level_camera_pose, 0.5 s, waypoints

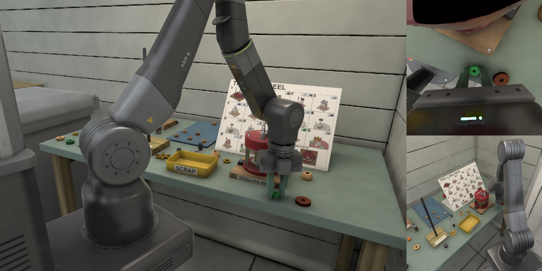R 208 402 680, 0 100 0, 100 0 7, 24. Base. Camera 417, 1 33 94, 100 -2 0
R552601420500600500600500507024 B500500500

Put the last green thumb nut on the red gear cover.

R552594420500600500599500511000
